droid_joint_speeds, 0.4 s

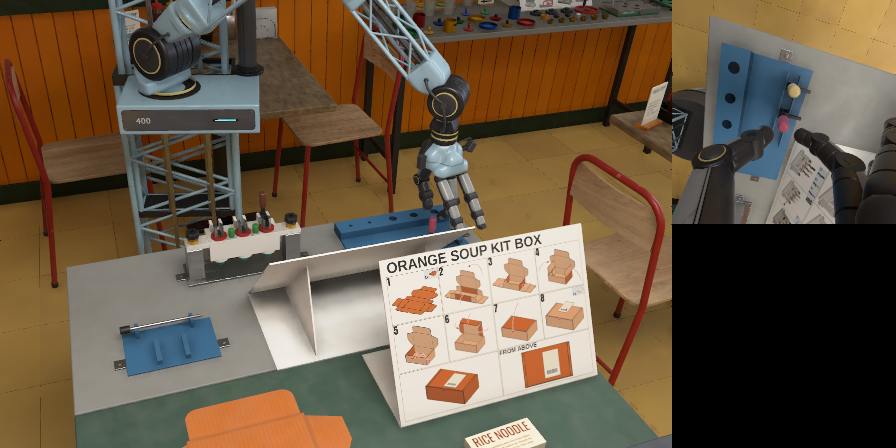R joints -53 46 9 89 -8 46 38, 445 643 918, 0 1 -100, 89 45 0, 26, tips 0 -26 175, 30 125 157, 0 24 178, -30 124 157. Torso joints 527. Base. Camera 1815 248 1786, -83 10 -55, 9 99 3

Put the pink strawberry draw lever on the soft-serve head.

[0.00, 0.05, -0.01, 0.02, -0.01, -0.07, 0.00, 0.82, 0.000, 0.000, 0.000, 0.000, 0.000, 0.000, 0.000, 0.000, 0.000, 0.000, 0.000, 0.000, 0.000, 0.000, 0.000, 0.000]
